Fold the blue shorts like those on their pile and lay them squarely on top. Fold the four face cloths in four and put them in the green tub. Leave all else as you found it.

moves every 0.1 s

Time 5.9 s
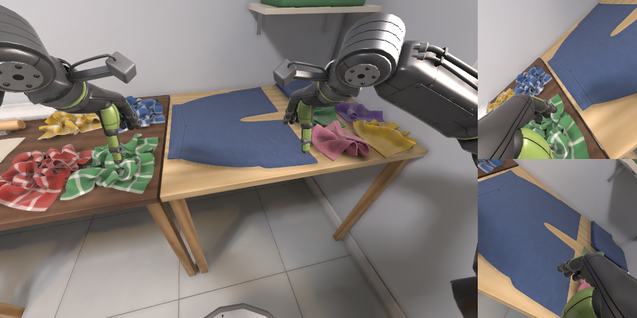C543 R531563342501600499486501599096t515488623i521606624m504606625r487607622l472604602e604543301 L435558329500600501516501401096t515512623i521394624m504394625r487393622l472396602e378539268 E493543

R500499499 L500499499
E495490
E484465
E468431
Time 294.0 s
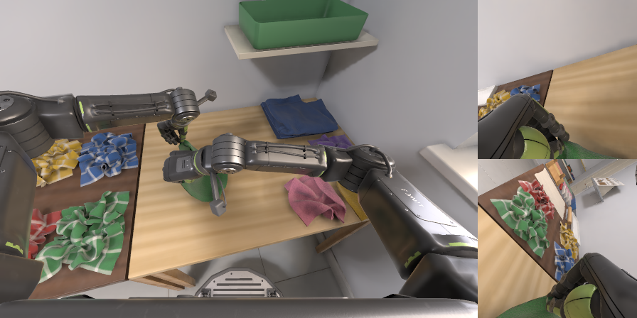C552 R456611318481592536402484488000t515540626i520551626m503553626r487548622l472549609e564580307 L444615363500600500575500434000t511456623i523449626m503451625r487453622l473451609e404548302 E500552

R482513494 L483513495500496500500
R482514494 L483513496500497500500
R483514495 L483513496500497500500
R483514495 L483513495501497500500
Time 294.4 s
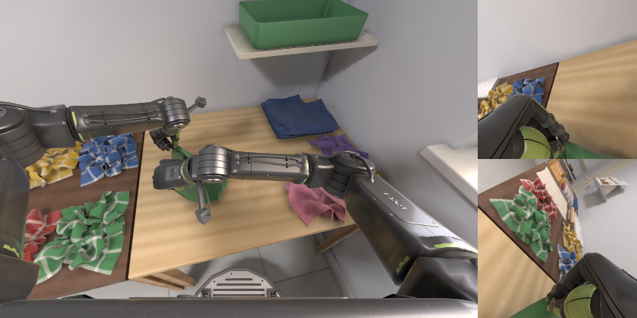C552 R448618316481591536402484488000t515540626i520551626m503553626r487547622l472549609e557585306 L437621362500600500579500439000t511456623i523449626m503450625r487453622l473451609e400552299 E500552

R483514494 L483514495501496500500
R483513494 L484513496500496500500
R487510495 L488510496
R491507496 L491506497500498500500e496500497
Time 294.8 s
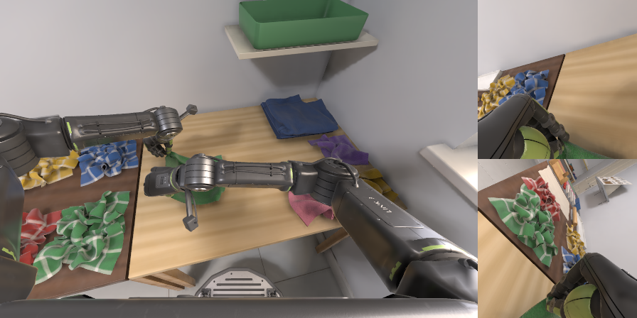C552 R441623314481591536402484488000t515540626i520551626m503552626r487547622l472549609e550588304 L430627360500600500582500442000t511456623i523449626m503450625r487453622l473451609e397555297 E500552

R496504497 L496503498
R499500498
hold
hold
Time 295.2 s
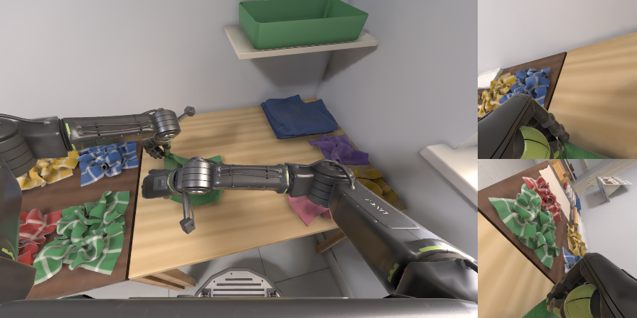C552 R440625314481591536402484488000t515540626i520551626m503552626r487547622l472549609e548589304 L428628360500600500582500443000t511456623i523449626m503450625r487453622l473451609e396554296 E500552

R499501499500500499500 L499502499
R496504498499500498500 L497506499
R492508498499501496500 L495511499500499501500
R490510497498502495500 L495514499501498501500
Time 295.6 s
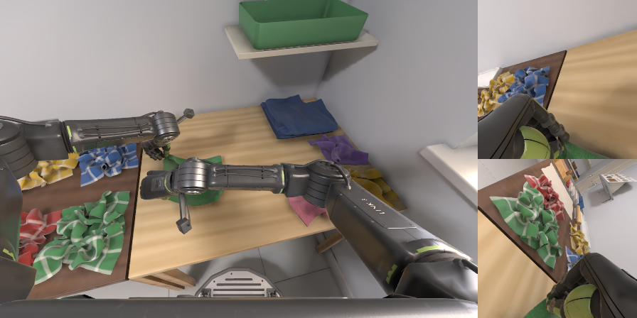C552 R438627313484592535401487489000t515540626i520551626m503552626r487547622l472549609e545589303 L427631360500600499583500444000t511456623i523449626m503450625r487453622l473451609e396556296 E500552

R489511497498502495500 L495516499501498500500
R490511496498502495500 L494515499500498500500
R490511496498502495500 L494515499
R490511496498502495500 L495515499500499500500
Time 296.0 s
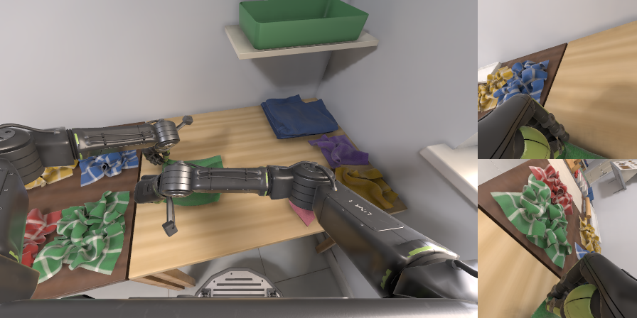C552 R433633312493594532400495492000t515540626i520551626m503552626r487547622l472549609e537589302 L424639359500600500584500446000t511456623i523449626m503450625r487453622l473451609e397560296 E500552

R492509497498502496500 L496512499501498500500
R494505497499501497500 L497508499
R497502497
hold
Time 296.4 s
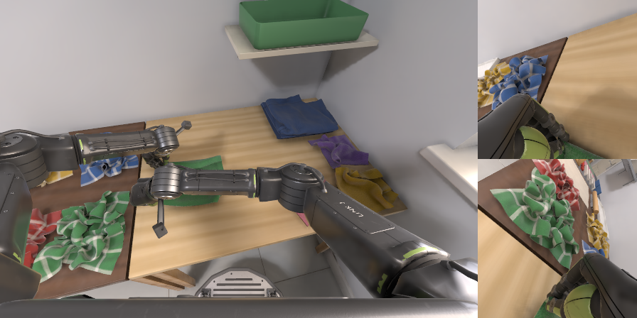C552 R431636312498595531400500494000t515540626i520551626m503552626r487547622l472549609e532588300 L423643359500600500585500448000t511456623i523449626m503450625r487453622l473451609e397562295 E500552

L501498500
hold
Lt507476488l499499500
Lt506487494i497508496m501500498r499493501l498494501
L501497500t505508500i499490500m499484502r499480502l497480502
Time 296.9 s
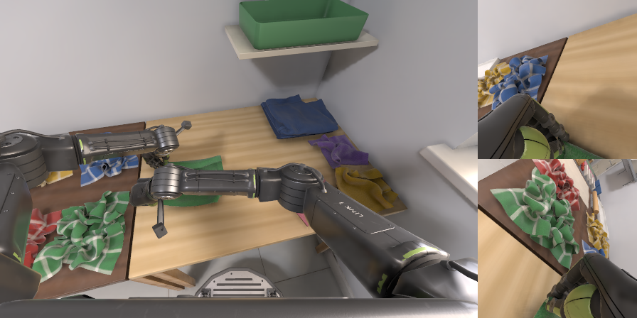C552 R431636312498595531400500494000t515540626i520551626m503552626r487547622l472549609e532588300 L423643359500600500585500448000t511456623i522448626m503450625r487452622l472450609e397562296 E500552

L501494500t504524502i500479500m499473502r498471501l500474500
L501491499t504530503i499480500m500479501r501481499e499492501
L501491499500501500500t503525502i499483499m502487499r502492498e499492501
L501491499499502500500t501509500i499492499m502495498r502496498l501494499e498496499
